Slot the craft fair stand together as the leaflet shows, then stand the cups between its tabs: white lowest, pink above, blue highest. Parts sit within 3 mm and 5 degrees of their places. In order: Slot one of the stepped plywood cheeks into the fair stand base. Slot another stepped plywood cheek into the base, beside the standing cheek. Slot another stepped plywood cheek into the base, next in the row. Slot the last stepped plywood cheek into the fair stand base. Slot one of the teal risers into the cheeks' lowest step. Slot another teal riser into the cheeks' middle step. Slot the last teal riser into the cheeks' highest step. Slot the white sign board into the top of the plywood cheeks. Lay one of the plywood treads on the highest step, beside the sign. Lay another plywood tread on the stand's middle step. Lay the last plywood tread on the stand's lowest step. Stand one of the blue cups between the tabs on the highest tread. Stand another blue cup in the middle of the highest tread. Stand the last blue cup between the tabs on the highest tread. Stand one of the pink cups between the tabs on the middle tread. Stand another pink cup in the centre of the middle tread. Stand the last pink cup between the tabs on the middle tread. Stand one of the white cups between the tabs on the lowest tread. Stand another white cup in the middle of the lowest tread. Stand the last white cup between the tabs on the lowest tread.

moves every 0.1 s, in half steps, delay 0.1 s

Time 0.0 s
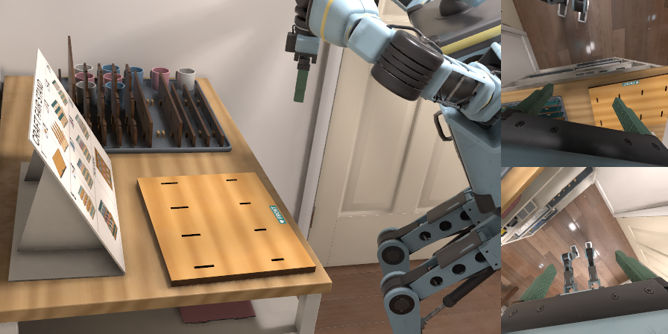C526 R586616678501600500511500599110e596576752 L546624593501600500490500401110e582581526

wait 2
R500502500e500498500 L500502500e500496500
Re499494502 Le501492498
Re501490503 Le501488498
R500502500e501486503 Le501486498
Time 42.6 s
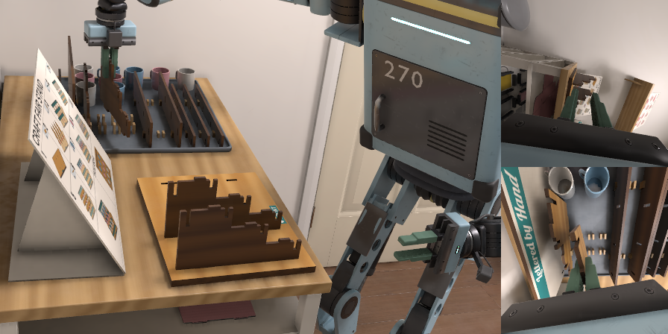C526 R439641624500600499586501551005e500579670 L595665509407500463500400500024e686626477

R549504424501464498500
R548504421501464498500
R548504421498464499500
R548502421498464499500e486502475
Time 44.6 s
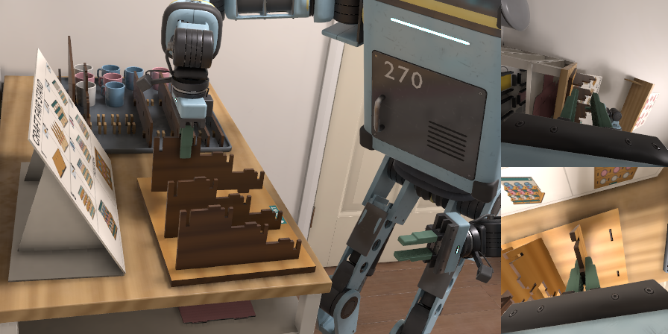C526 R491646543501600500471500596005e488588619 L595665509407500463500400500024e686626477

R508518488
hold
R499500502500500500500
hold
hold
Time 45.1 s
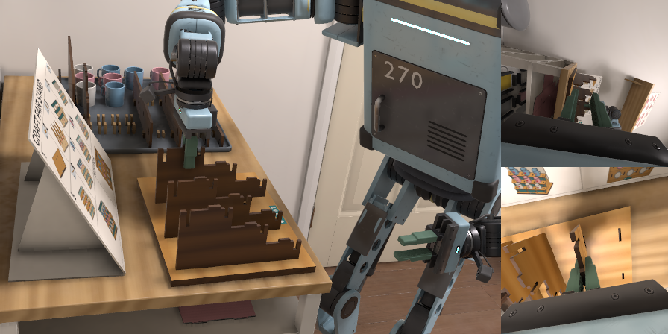C526 R492649541501600500469501595005e488589618 L595665509407500463500400500024e686626477

R500504500502500501500
R500508500
R500512500
R500510500
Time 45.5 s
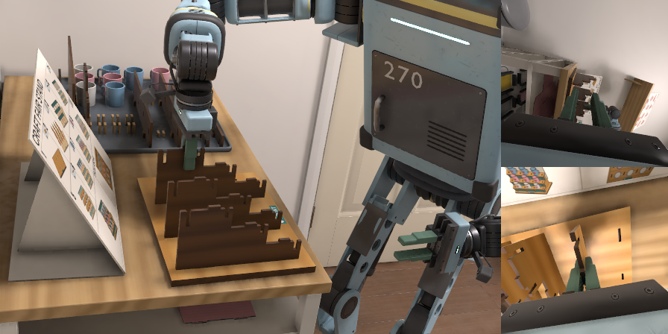C526 R492650541501600501469500595005e488590617 L595665509407500463500400500024e686626477

R500510500
R500512500
R500512500
R500508500
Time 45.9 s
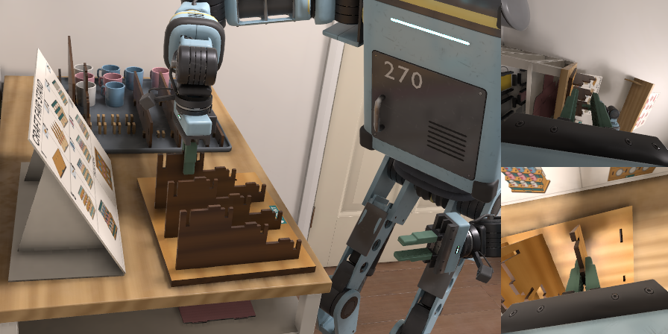C526 R492653541501600500469500595005e489591617 L595665509407500463500400500024e686626477

hold
hold
R500500500
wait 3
R500500500500500500514
hold
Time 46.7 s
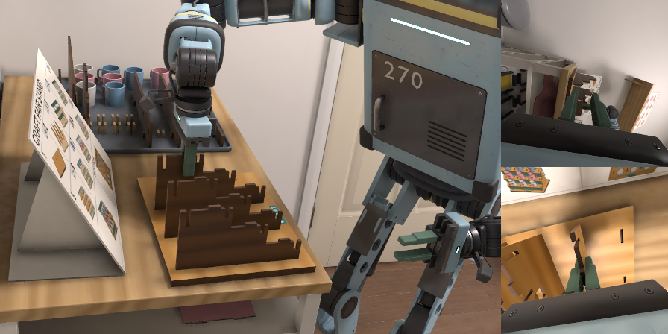C526 R492653541501600500469500595005e489591617 L595665509407500463500400500024e686626477

hold
hold
R500498500
R500480500
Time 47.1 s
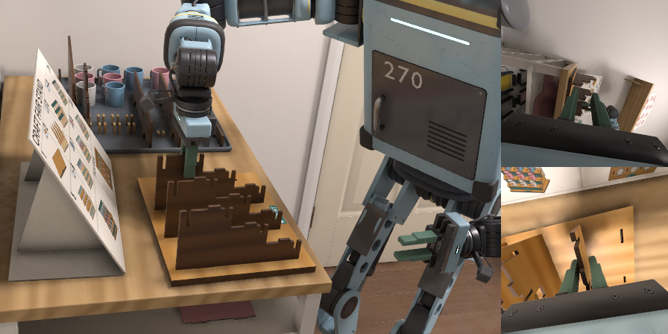C526 R492653541501600501469500595019e489591617 L595665509407500463500400500024e686626477

R500456500
R499426502
R496406509501504498500
R479420530501514498500
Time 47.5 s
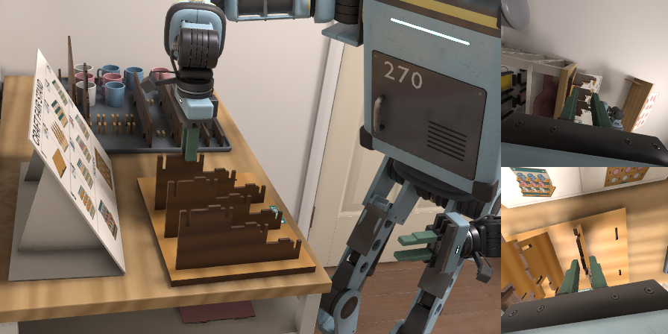C526 R492638542501600500470500595019e488586618 L595665509407500463500400500024e686626477

R459446555500526500500e495470551
R446476572500534500500
R441494578500538500500
R442506580501538498500
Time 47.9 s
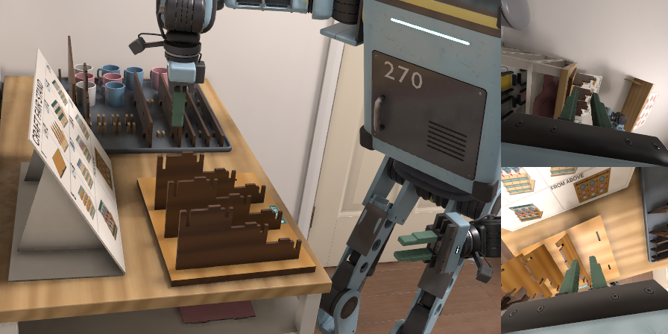C526 R481631556501600500493500600019e487582632 L595665509407500463500400500024e686626477

R441506578500538500500
R441506578502536501500
R440506580502538501500
R443504579500538500500e514490556
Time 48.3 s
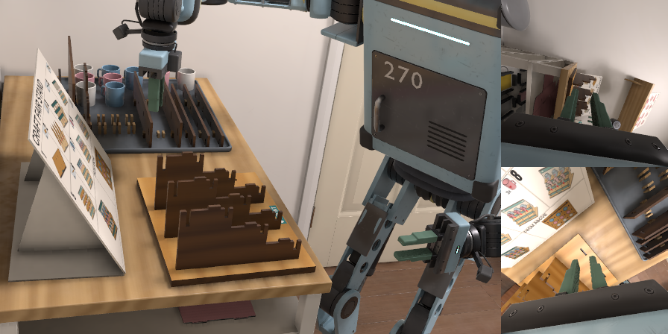C526 R468633573501600501521499598019e490582646 L595665509407500463500400500024e686626477

R443504579500536500500
R443504579500536500500
R442506580500538500500
R440504580500538500500
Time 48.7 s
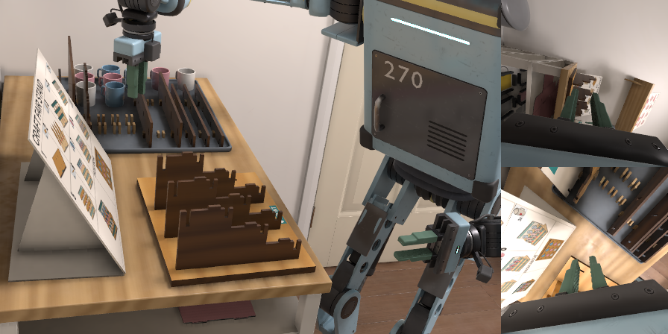C526 R456633590502600500547500588019e493580657 L595665509407500463500400500024e686626477

R440506580502538501500
R443506579502538501500
R444504577499538502500
R443504579499536502500
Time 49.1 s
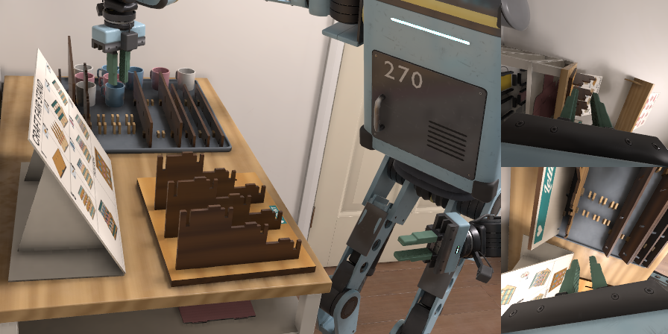C526 R443634607501600499571500571019e496580663 L595665509407500463500400500024e686626477

R443504579502536501500
R443504579502538501500
R444506577500538500500
R443506579500536500500e493496487
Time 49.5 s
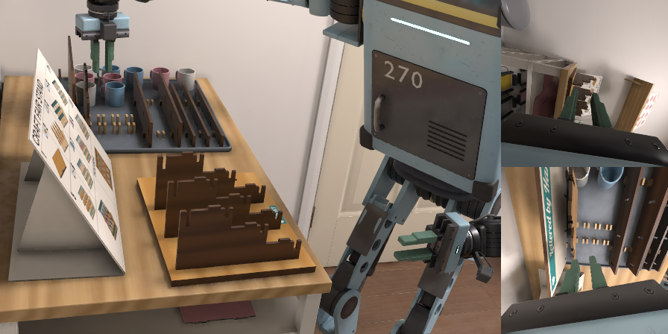C526 R431635624501600499588499548019e496580663 L595665509407500463500400500024e686626477

R444506577502536501500
R454510560501528503500
R471516539502518501500
R486512520502510501500
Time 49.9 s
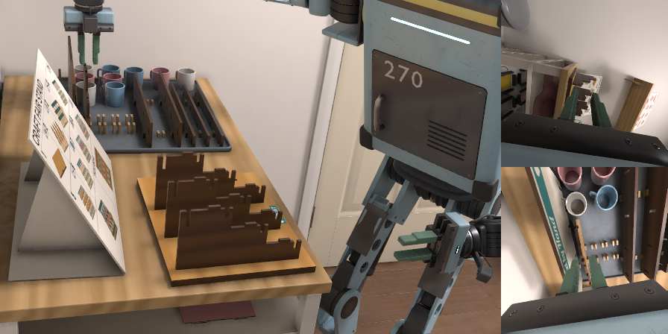C526 R421638638501600499596499528019e494580659 L595665509407500463500400500024e686626477

R496504504
hold
hold
R498518499
R498538499
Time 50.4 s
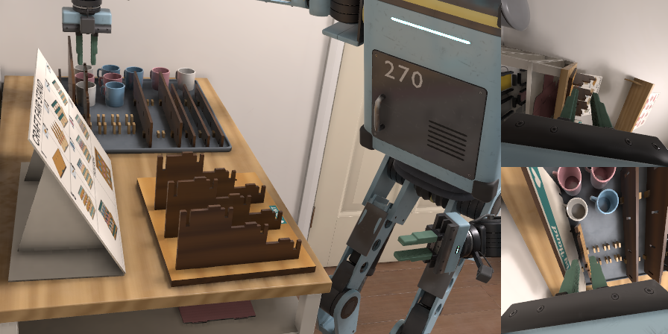C526 R420639638501600500596500527019e494581658 L595665509407500463500400500024e686626477

R498548499
R500550500
R500548500499500502500
R501540498
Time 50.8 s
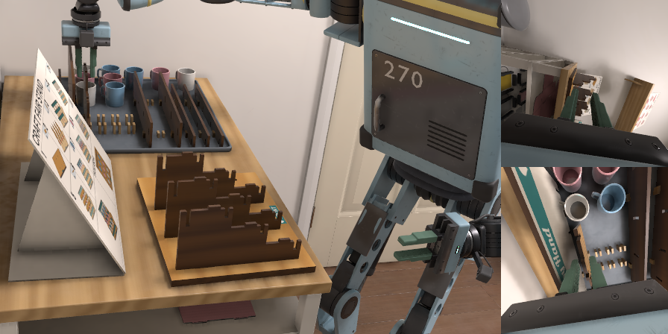C526 R420649638501600500596499527019e494585657 L595665509407500463500400500024e686626477

R500522500
R500508500
R500500500
hold
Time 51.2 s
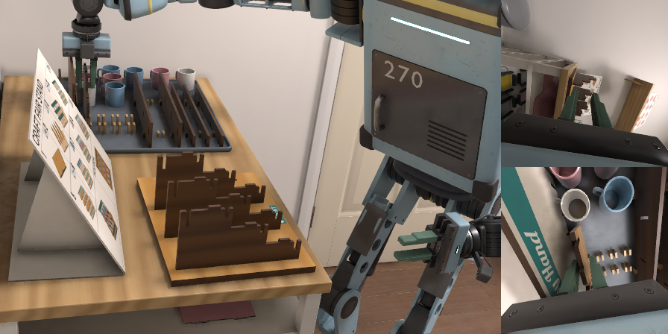C526 R420653638500600499596500527019e494586657 L595665509407500463500400500024e686626477

R500498500500500500480
hold
hold
hold
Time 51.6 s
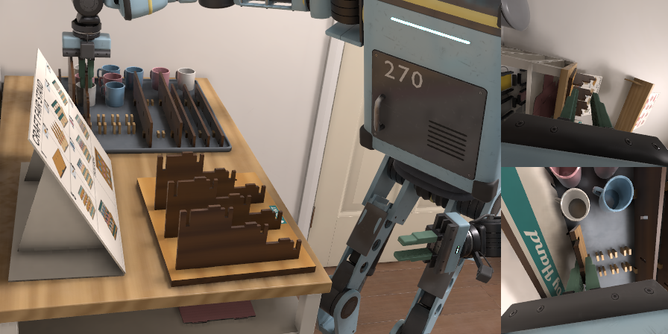C526 R420653638500600499596500527005e494586657 L595665509407500463500400500024e686626477

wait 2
R500478500
R501454498
R512442486500492500500
R526448470500482500500
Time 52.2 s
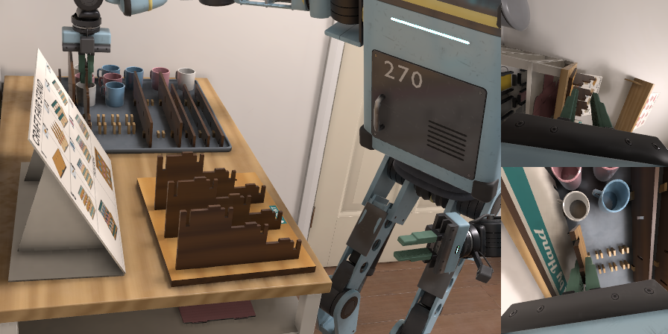C526 R420647638500600499596500528005e494583659 L595665509407500463500400500024e686626477

R539468457500472500500
R545492446499466497500
R549504442499464497500
R549504442498464499500
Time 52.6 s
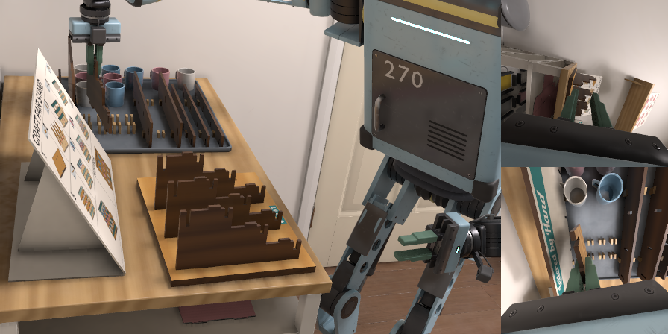C526 R429642628500600500588500548005e497581664 L595665509407500463500400500024e686626477

R551502443498464499500
R550502445501464498500e501492503
R548504444501464498500
R547502441498464499500
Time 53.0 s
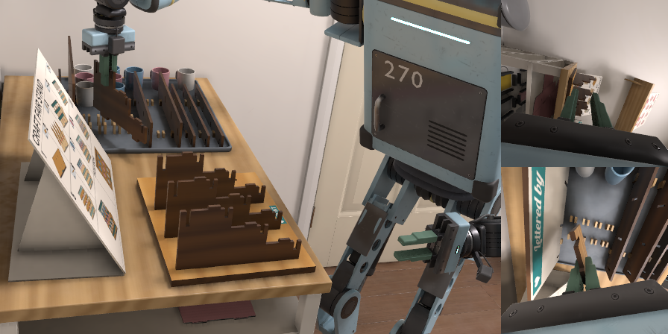C526 R440642616501600500571499570005e497580665 L595665509407500463500400500024e686626477

R551504443498464499500
R550504445500466500500
R549504442500466500500
R549502442500464500500
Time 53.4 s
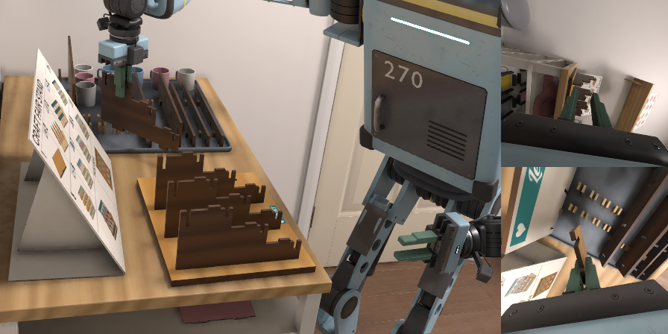C526 R451643603500600500550500586005e496581664 L595665509407500463500400500024e686626477

R549502442499464497500
R548502444499464497500
R551504443500464500500
R550504445500464500500e487502471
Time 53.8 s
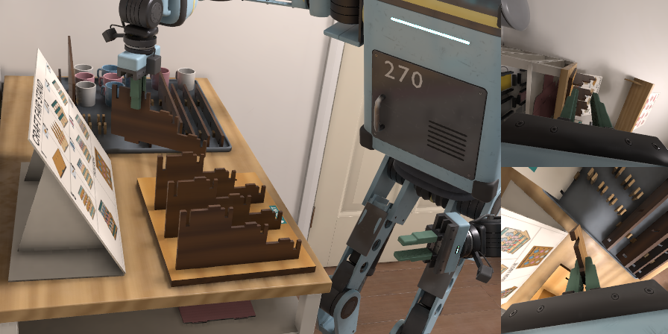C526 R462644591501600500525500597005e494583659 L595665509407500463500400500024e686626477

R549504442501464498500
R549502442500464500500
R548502444500466500500
R550502445498466499500
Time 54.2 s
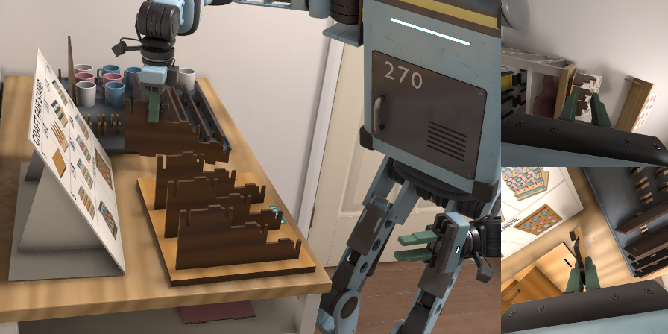C526 R473645578501600501497499600005e491584651 L595665509407500463500400500024e686626477

R550502445498466499500
R547506447500466500500
R533516461501474498500
R520526479501486498500e496504478
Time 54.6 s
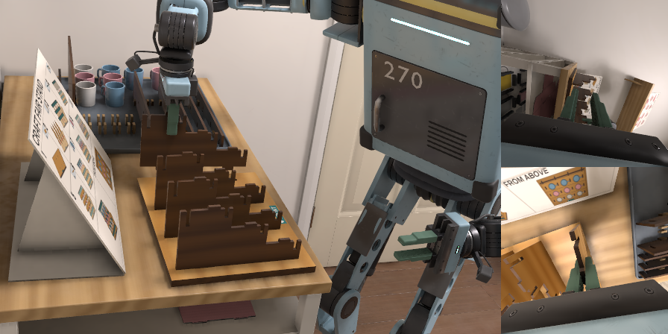C526 R483646567501600501472500596005e489587642 L595665509407500463500400500024e686626477

R509518491
hold
hold
R499500502500500500500
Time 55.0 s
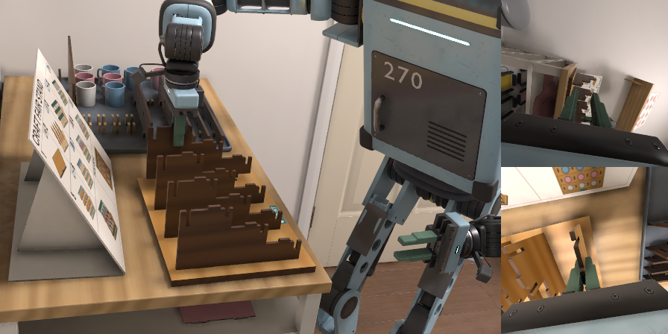C526 R484649565501600501469500595005e489587641 L595665509407500463500400500024e686626477

hold
R500504500
R498508499
R498512499
R500512500
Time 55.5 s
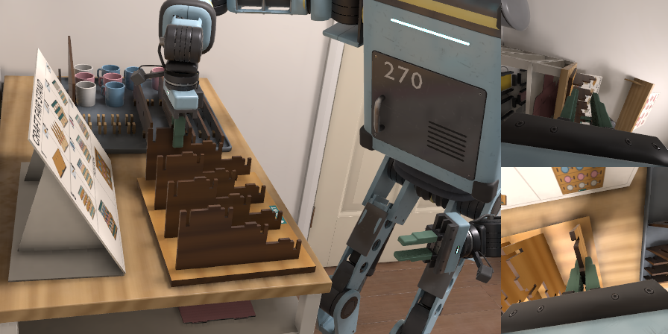C526 R484651565501600501469500595005e489587641 L595665509407500463500400500024e686626477

R500512500
R500510500
R500510500
R500508500
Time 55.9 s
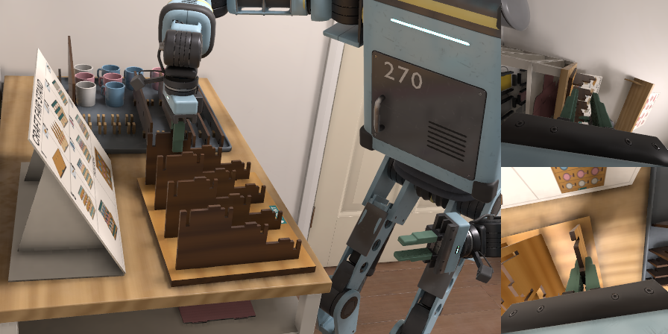C526 R484653565501600501469500595005e489588640 L595665509407500463500400500024e686626477

hold
hold
R498500499500500500500
hold
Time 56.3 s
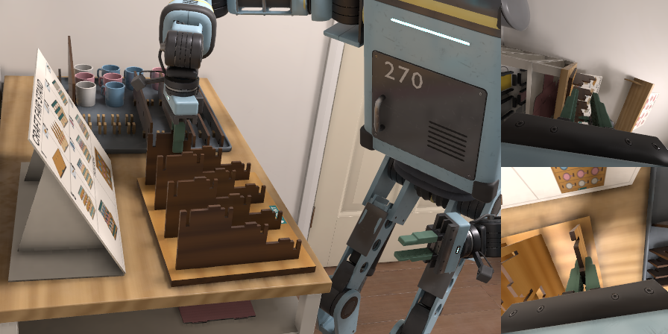C526 R484653565501600501469500595005e489588640 L595665509407500463500400500024e686627477

hold
hold
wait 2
R500500500500500500514
R500502500
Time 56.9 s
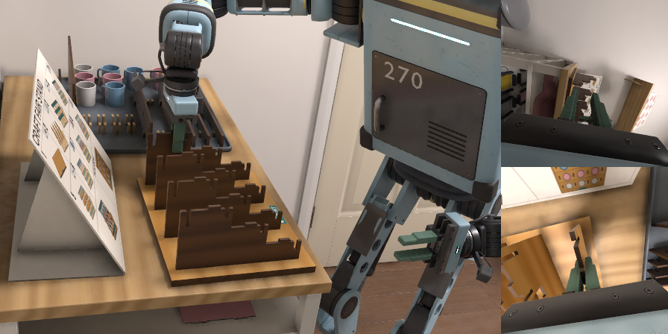C526 R484653565501600501469500595014e489588640 L595665509407500463500400500024e686626477

hold
hold
hold
R500486500
R500464500
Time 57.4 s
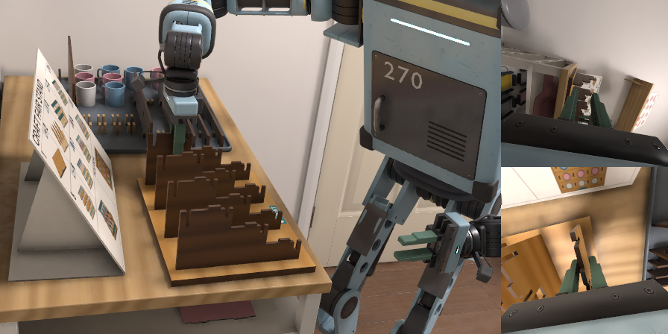C526 R484653565501600501469500595019e489588640 L595665509407500463500400500024e686627477

R499436502
R501414503
R502420519501490498500
R504444545501478498500
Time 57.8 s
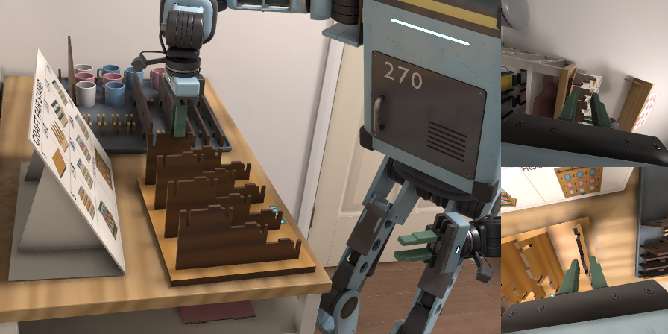C526 R484638566501600500468500595019e489583643 L595665509407500463500400500024e686626477

R508478564500470500500
R508506573500466500500
R509524576500464500500
R510526574500466500500
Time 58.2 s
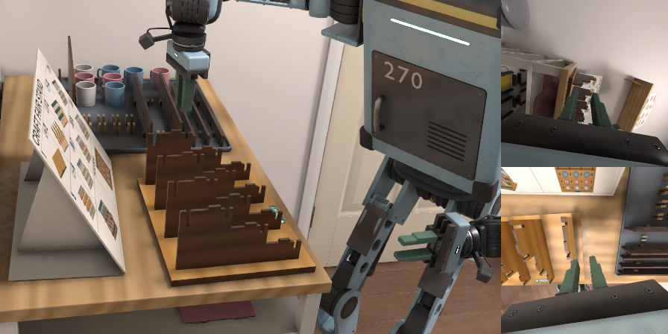C526 R486635580501600501447500585019e493581658 L595665509407500463500400500024e686626477

R509526576500464500500
R510526579500464500500
R509524576500466500500
R509524576500464500500
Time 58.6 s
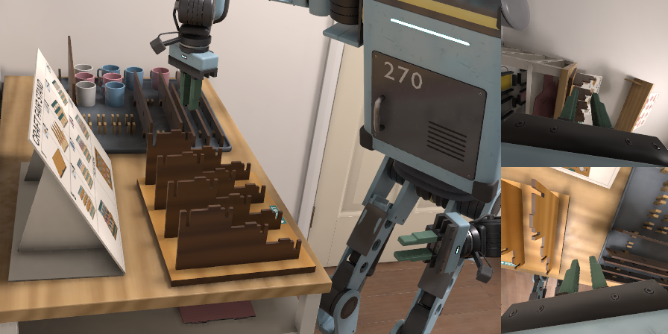C526 R488640596501600500426500568019e502579673 L595665509407500463500400500024e686626477

R510526574500464500500
R509526576500466500500
R509526576502466501500
R509524576502464501500e555486552
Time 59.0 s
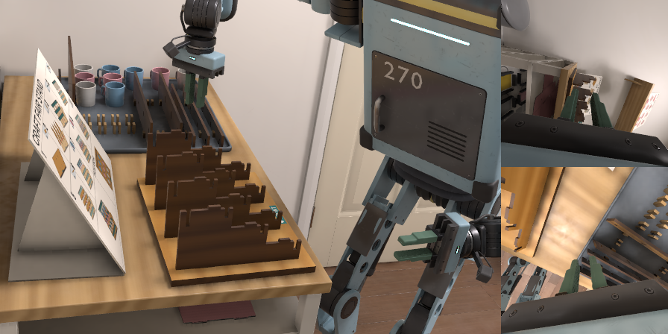C526 R490646613501600500411501546019e513574686 L595665509407500463500400500024e686626477

R509524576500464500500e555484546
R509524576500464500500e555482541
R510526579500464500500
R509526576500464500500
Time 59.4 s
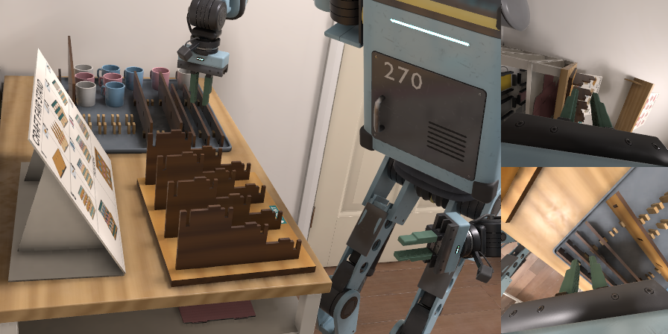C526 R493651629500600500402500520019e525570695 L595664509407500463500400500024e686626477

R510526579500464500500
R511524577500464500500
R511524577500464500500
R510524574500464500500e543484517
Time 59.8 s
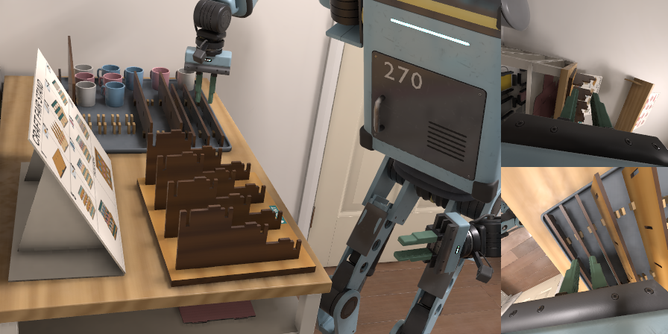C526 R495657646500600499400500494019e536564701 L595665509407500463500400500024e686627477

R508526564502470501500e535490515
R505526543502480501500
R504520524501488498500
hold
